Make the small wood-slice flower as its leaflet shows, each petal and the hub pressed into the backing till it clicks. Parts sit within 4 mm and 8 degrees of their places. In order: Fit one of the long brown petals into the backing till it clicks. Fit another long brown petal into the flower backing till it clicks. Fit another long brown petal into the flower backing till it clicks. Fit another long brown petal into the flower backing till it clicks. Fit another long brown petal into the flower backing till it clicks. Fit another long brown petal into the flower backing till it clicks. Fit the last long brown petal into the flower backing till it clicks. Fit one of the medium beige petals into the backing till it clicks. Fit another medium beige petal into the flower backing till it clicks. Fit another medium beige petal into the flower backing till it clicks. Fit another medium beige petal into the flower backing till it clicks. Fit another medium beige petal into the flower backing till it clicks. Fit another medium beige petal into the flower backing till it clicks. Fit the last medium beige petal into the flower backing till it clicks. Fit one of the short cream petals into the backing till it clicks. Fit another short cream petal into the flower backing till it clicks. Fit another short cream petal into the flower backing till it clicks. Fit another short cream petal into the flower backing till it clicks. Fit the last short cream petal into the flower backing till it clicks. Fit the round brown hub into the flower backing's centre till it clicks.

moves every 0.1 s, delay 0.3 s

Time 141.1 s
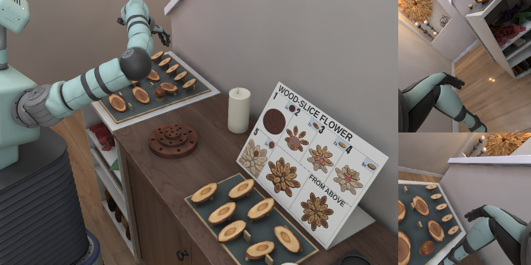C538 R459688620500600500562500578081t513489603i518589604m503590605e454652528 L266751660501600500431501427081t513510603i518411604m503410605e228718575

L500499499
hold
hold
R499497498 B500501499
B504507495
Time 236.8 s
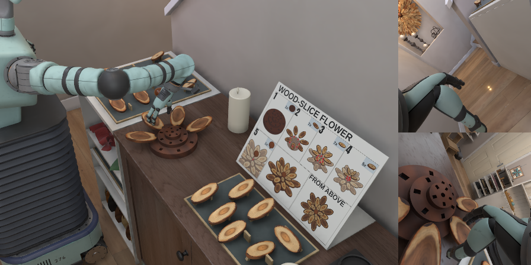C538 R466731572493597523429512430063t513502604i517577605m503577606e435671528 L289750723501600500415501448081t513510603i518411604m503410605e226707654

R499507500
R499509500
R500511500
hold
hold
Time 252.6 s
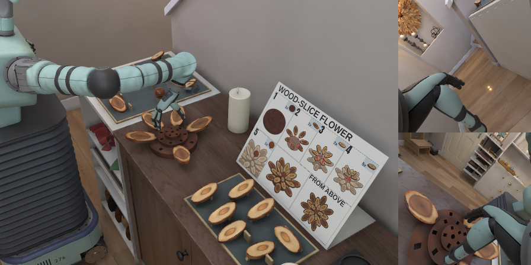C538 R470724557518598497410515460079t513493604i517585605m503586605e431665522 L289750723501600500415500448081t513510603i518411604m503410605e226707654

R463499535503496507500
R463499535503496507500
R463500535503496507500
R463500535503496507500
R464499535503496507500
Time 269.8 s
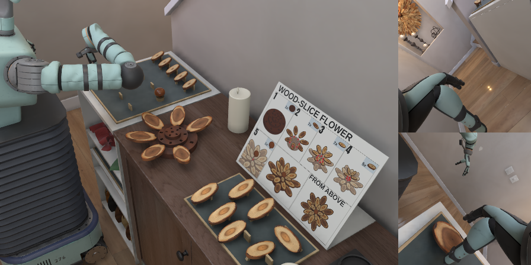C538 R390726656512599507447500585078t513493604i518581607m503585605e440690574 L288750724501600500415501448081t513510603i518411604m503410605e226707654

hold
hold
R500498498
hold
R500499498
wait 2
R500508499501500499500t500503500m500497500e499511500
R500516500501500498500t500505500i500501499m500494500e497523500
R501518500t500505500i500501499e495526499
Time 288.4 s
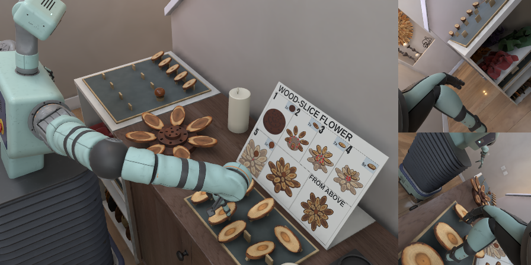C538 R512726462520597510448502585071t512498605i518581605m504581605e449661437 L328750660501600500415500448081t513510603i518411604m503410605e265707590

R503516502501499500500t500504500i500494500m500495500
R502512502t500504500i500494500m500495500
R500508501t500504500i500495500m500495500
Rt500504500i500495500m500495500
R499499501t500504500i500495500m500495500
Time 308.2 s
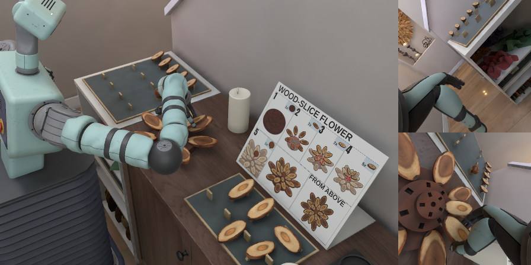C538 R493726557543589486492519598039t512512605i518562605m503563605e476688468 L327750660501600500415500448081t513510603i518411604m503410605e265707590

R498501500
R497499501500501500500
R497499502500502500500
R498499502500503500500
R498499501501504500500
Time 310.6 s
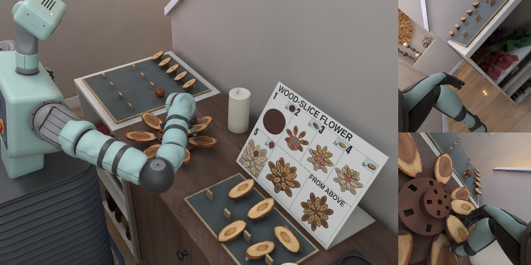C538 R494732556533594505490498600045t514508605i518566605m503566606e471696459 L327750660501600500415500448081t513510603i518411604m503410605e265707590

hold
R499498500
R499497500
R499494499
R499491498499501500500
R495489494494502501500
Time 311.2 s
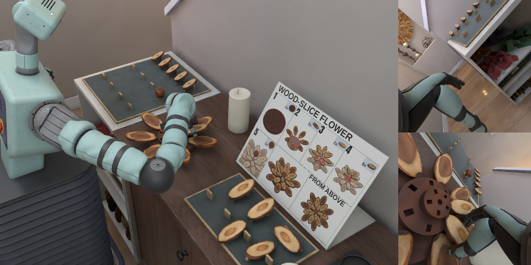C538 R493732556533594505490498600055t513505605i518572605m503573606e471696459 L327750660501600500415500448081t513510603i518411604m503410605e265707590

R490488489490503503500
R486491485488503503500
R484495484487503503500
R488500487487503503500
R492504492488503503500
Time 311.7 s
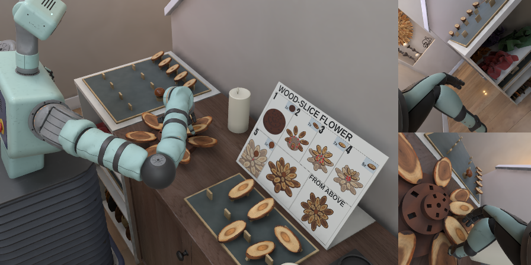C538 R490727552530595494494508599055t513506605i518572605m503573606e472689460 L327750660501600500415500448081t513510603i518411604m503410605e265707590

R495506496493502502500
R498507499
R499508499
R500510498m501501500e500502501
R500510498498500501500m501502500
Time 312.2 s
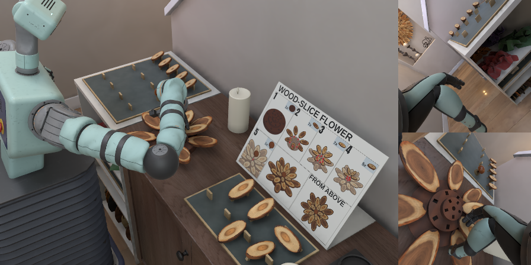C538 R486729547526593475497526596054t513506605i518572605m503572605e474687463 L327750660501600500415500448081t513510603i518411604m503410605e265707590

R501509498498500501500i502503501
Ri502504501m501504501
Ri502506501
R501506497t500499500i503508501m501507501
R500495498498500500500t500493500i504516500m501513500
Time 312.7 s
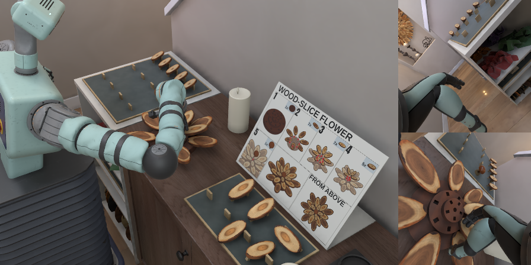C538 R485730547526594477497525597052t513506605i516569605m503570605e474687463 L327750660501600500415501448081t513510603i518411604m503410605e265707590

R501482498500500500500i504518499m501515500
R507475489502497500500t500494500
R513478476502494500500i499500500m499501500
R520487465504492501500i498495501m499496500
R526495458505490501500
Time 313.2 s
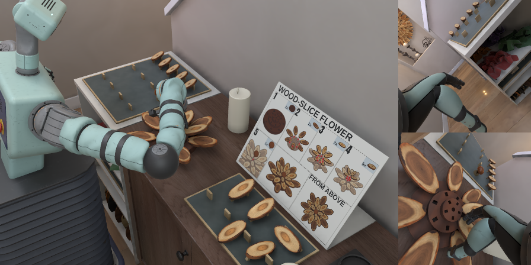C538 R486725546526594478497524597072t513500605i520585605m504583605e473684460 L328750660500600500415500448081t513510603i518411604m503410605e265707590

R529498456504490501500
R529499457504490501500
R529499457505490501500i500499500
R528499457504490501500
R528499457504489502500
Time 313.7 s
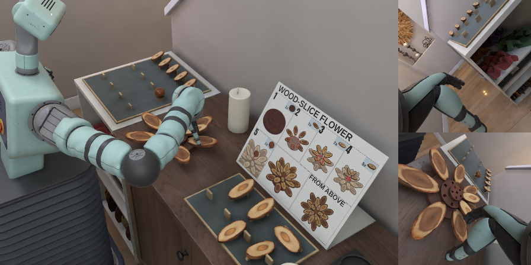C538 R499721526527596490479516597071t513498605i518581605m504581605e461674443 L327749660501600500415501448081t513510603i518411604m503410605e265707590

R528499457504489502500
R528499457504489502500
R527500458503490502500
R525502462503491502500
R520504469502492502500
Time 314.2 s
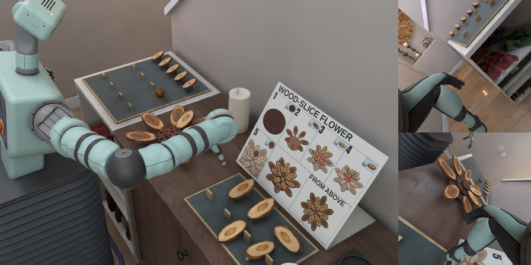C538 R516721502524597505460506591070t513498605i518580605m504581605e458673440 L327749660501600500415501448081t513510603i518411604m503410605e265707590

R512508481501495501500
R505511492500497501500
R501507498
R499501500
hold
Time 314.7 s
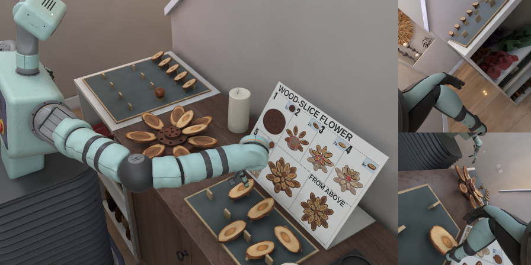C538 R527724486520597514447498585070t513498605i518580605m504581605e463680445 L328749660501600500415501448081t513510603i518411604m503410605e265707590

hold
hold
hold
hold
hold
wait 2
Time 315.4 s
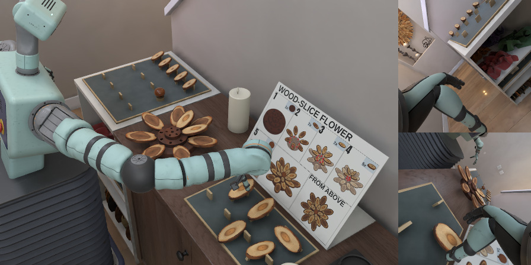C538 R527725486519597513447499585070t513498605i518580605m504581605e463681446 L328749660501600500415501448081t513510603i518411604m503410605e265707590

R498498501
hold
R499498500
hold
R499500500t500502500i500498500m500497500
R501507501499500499500t500504500i500495500m500495500
R503515502m500495500
R504518503t500504500i500496500m500495500
R504517502t500504500i500495500m500495500
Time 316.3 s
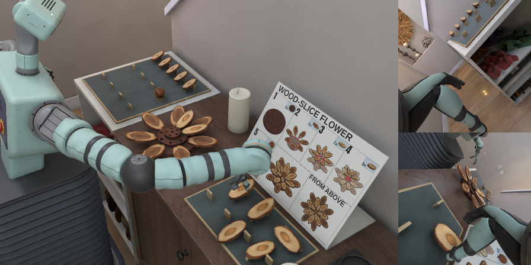C538 R527726486519597513447499585068t513499605i518579605m504579605e464681446 L328749660501600500415501448081t513510603i518411604m503410605e265707590

R502513502m500495500
R501508501t500504500i500495500m500495500
R500503501i500495500m500495500
Rt500504500i500495500m500495500
Ri500495500m500495500
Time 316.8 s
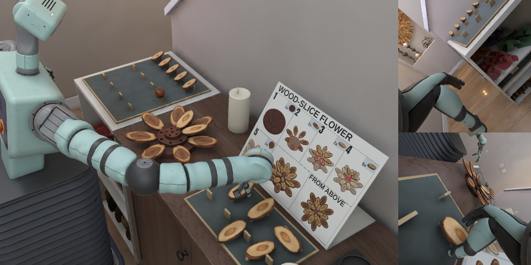C538 R529735487520597513447500585055t513505605i518572605m504572605e466686448 L328749660501600500415500448081t513510603i518411604m503410605e265707590

Rt500504500i500495500m500495500
Rt500504500i500495500m500495500
Rt500504500i500495500m500495500
Ri500497500m500499500
Rt501515498i500491498m500496499
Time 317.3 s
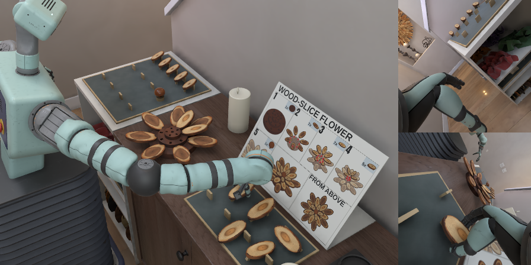C538 R530736487520597513447500585043t513509605i518565605m504564605e466687448 L328749660501600500415500448081t513510603i518411604m503410605e265707590

R499499500t502526495i500485496m500493498
Rt502528493i499483495m500492497
Rt502529493i499481495m500489497
hold
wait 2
R499489500
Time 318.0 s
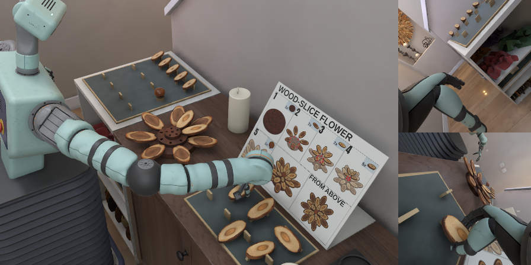C538 R530736487520597513447500585039t513511605i518562605m503562605e466687448 L328749660501600500415500448081t513510603i518411604m503410605e265707590

R499478500
R498466501500499499500
R496460502500497499500
R489464508500492499500
R483474515500486499500
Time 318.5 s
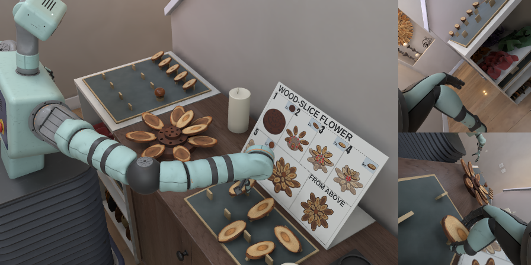C538 R529728488520597513446500584039t513511605i518562605m503562605e465683448 L328749660501600500415500448081t513510603i518411604m503410605e265707590

R480486518500483498500
R479495519500482498500
R478498520500481498500
R478498520500481498500
R478498519501482498500
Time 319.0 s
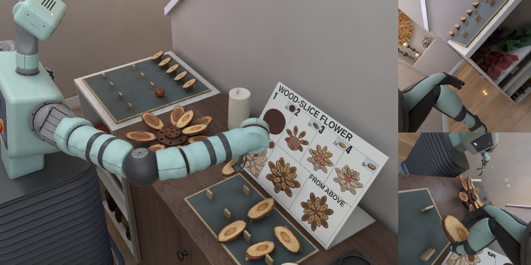C538 R521716495520597517427503568039t513511605i518562605m503562605e465677448 L328750660501600500415500448081t513510603i518411604m503410605e265707590

R479499519501482498500
R479499519501481498500
R478499519501481499500
R479498519501482499500
R479498519501482498500
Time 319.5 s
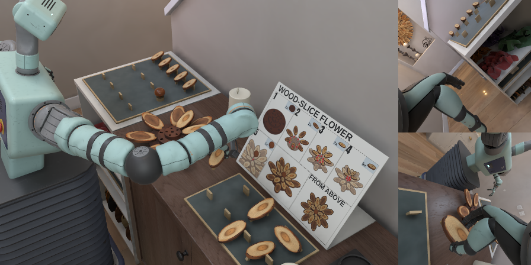C538 R509717507517595525407507537039t513511605i518562605m503562605e466677449 L327750660501600500415500448081t513510603i518411604m503410605e265707590

R479499519502482498500
R479499519502482499500
R479498519502482499500
R479499518502482499500
R479499518502482499500
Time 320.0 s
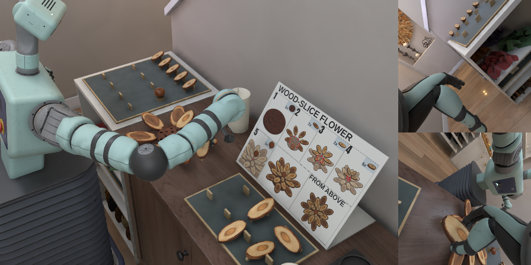C538 R498717518510594531400510503039t513511605i518562605m503562605e469678453 L327750660501600500415500448081t513510603i518411604m503410605e265707590

R479498519502482499500
R480498519502482499500
R479498519502482499500
R479499519502482499500t501529493
R480499519502482500500
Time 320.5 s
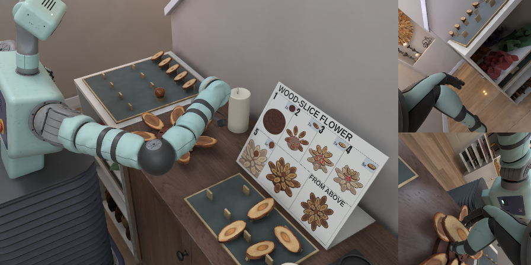C538 R486716529500593536406512468039t513511605i518562605m503562605e473680460 L327750660501600500415500448081t513510603i518411604m503410605e265707590

R480499519503482500500
R479499519503482500500
R479499519502482500500
R480498519502482500500
R480498519503481500500
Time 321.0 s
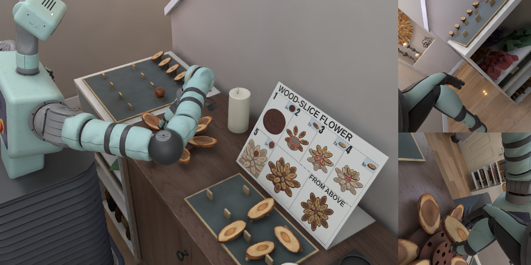C538 R474717540488592538423515438039t512511605i518562605m503562605e478681471 L327750660501600500415500448081t513510603i518411604m503410605e265707590

R480499519503481501500
R480499519503482501500
R480499519503483501500
R482504517502484501500
R485509513502487500500
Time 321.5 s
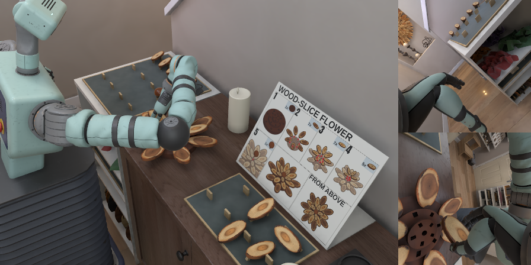C538 R463717551473590535450518415039t512511605i518562605m503562605e481680486 L327750660501600500415500448081t513510603i518411604m503410605e265707590

R491513507501493500500
R497515502
R499510499501499500500
hold
hold
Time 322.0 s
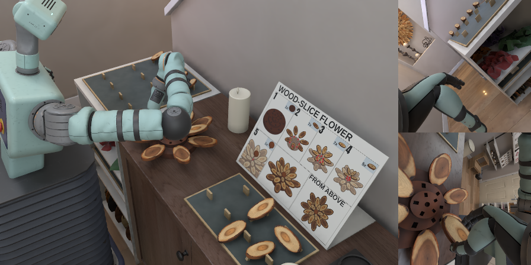C538 R456723558466589531467519408039t512511605i518562605m503562605e482682495 L327750660501600500415500448081t513510603i518411604m503410605e265707590

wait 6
R500499498
hold
hold
hold
R501504500499501500500
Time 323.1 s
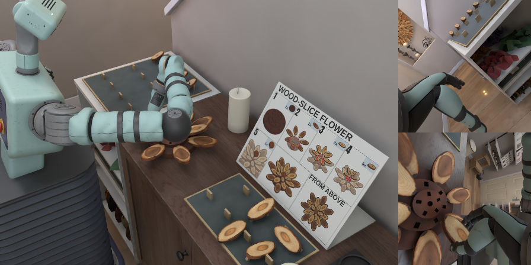C538 R456724557466589531468520408039t512511605i518562605m503562605e482683495 L327750660501600500415500448081t513510603i518411604m503410605e265707590

R501509501
R500508501
R500505499
R500503498
R500501498
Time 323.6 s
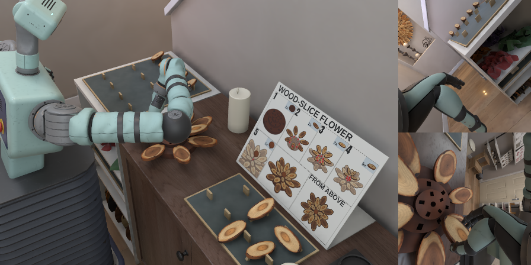C538 R457727558466589531467519408039t512511605i518562605m503562605e482684495 L327750660501600500415500448081t513510603i518411604m503410605e265707590

R500500497500501500500
R500499496500502500500
R500499496500503500500
R500500497500504500500t505529493
R500500500496502501500
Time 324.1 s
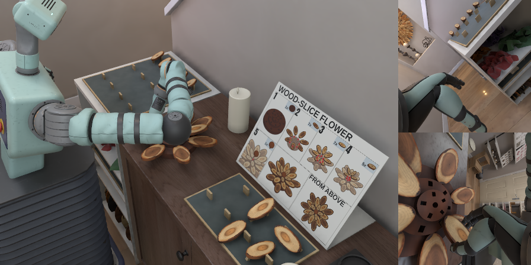C538 R457728557467589531465519408039t511511605i518562605m503562605e482685494 L327750660501600500415500448081t513510603i518411604m503410605e265707590

R500501503491499501500
R499503505488497501500
R498504506488496500500
R499504504491497499500
R498504502494498498500
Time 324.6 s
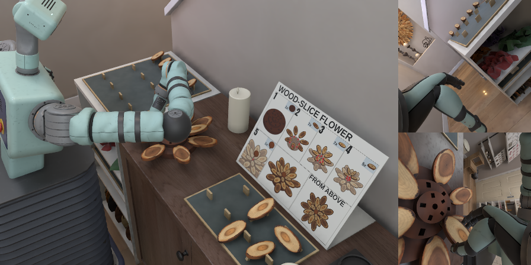C538 R457730558466592521465508407039t510511604i518561605m503562605e482684500 L327750660501600500415500448081t513510603i518411604m503410605e265707590

R498502500497499498500
hold
hold
Rt501515498i500491498m500495498
Rt500499500i500500501m500500501
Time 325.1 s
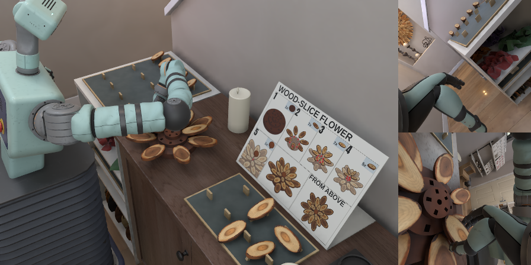C538 R457732559467594510468499405038t514511605i518561605m503562605e481682507 L327750660501600500415501448081t513510603i518411604m503410605e265707590

Ri500501500m500501500
Rt500499500i500501500m500502500
Rt500499499i500502499m500502499
Rt500498500i500503500m500503500
Rt500494500i500510500m500509500
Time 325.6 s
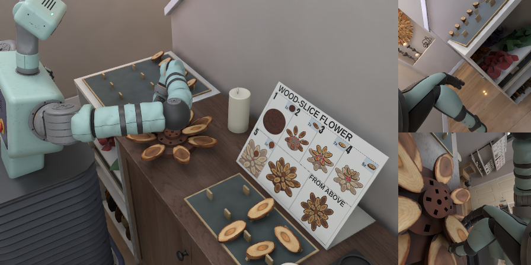C538 R457732559467594510468499405043t514508605i518563606m503563606e481682507 L327750660501600500415500448081t513510603i518411604m503410605e265707590

Rt499496500i500508500
Rt499499500
Rt499502500
hold
hold
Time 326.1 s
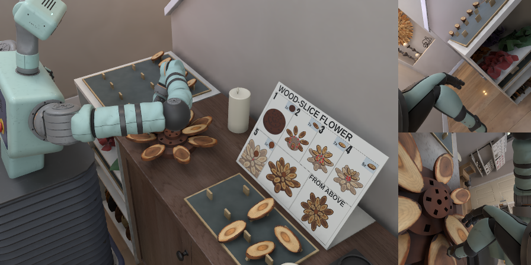C538 R457732559467594510468499405055t513505604i518573605m503573606e481682507 L327750660501600500415500448081t513510603i518411604m503410605e265707590

R500496499
R499492499
R503490500502501498500
R510489503506503495500
R516490506509504493500
R520492508510505492500
R518497508510505491500
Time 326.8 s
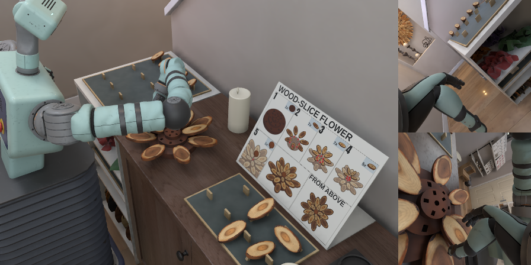C538 R458729560470594513467502406055t513506605i518573605m503573606e481680505 L327750660501600500415500448081t513510603i518411604m503410605e265707590

R513503505510504491500e501510489
R508506502508503494500
R503507500504502497500
R500508499
R499509499
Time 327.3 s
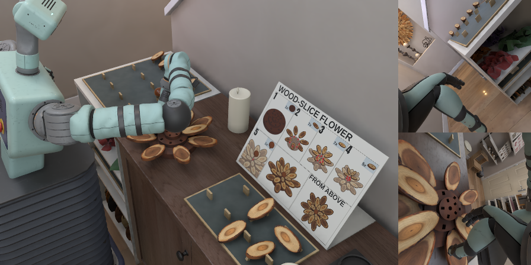C538 R468728564486594532461524411055t513506605i518573605m503573606e482682500 L327750660501600500415500448081t513510603i518411604m503410605e265707590

R499510500
R500509500
Ri500504501m501504501
Rm501505501
Ri501506501m501506501
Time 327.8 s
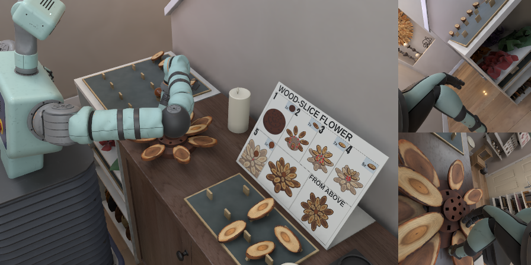C538 R468730564488594533460526412051t513506605i518570604m503570605e482683500 L327750660501600500415501448081t513510603i518411604m503410605e265707590

R500501501t500496500i501511501m501511501
R499488500500500500500t500492500i501517500m501516500
R502478490499498499500i501517499m501516499
R508475476498495498500i500505499m500505499
R513482464497492497500i500497500m499498500
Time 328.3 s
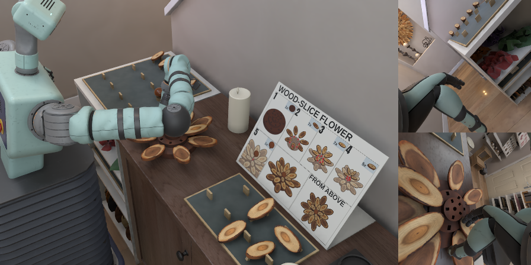C538 R468728564487594532460524412064t513503605i518579606m504579606e482681501 L328750660501600500415500448081t513510603i518411604m503410605e265707590

R518491456495489496500m499495501
R521497451494488496500i500497500
R522499450494488496500m500498500
R522499450495488495500
R521498450495488495500
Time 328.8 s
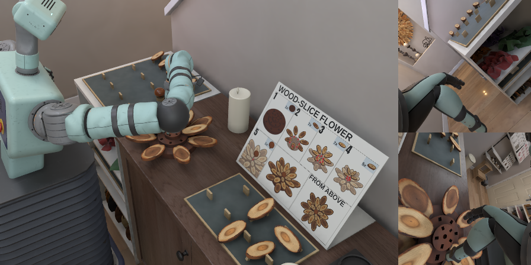C538 R477721544489597523477520405071t513498605i518581605m503581605e480668486 L327750660501600500415501448081t513510603i518411604m503410605e265707590

R520498450494488495500
R520499450494489494500
R521499450495488494500
R521499450496488494500
R521499450496488493500
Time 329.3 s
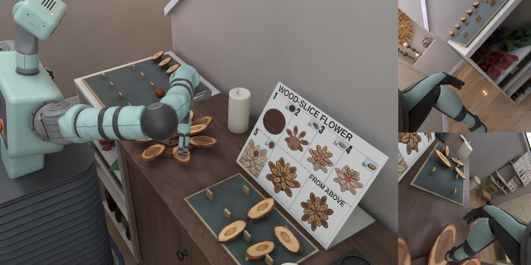C538 R489721517494599513500513401071t513498605i518581605m504580605e472659466 L327750660501600500415501448081t513510603i518411604m503410605e265707590

R520499450496488493500
R520499450496489493500
R520499450497489493500
R520498450497488493500
R520499449497488492500
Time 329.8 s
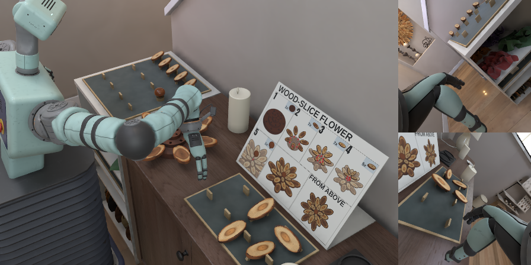C538 R501721489504600506524505403071t513498605i518581605m504580605e459659446 L327750660501600500415501448081t513510603i518411604m503410605e265707590

R520499449498488492500
R520499449498488492500
R519503453498489493500
R516510462499491494500
R510515474500494496500
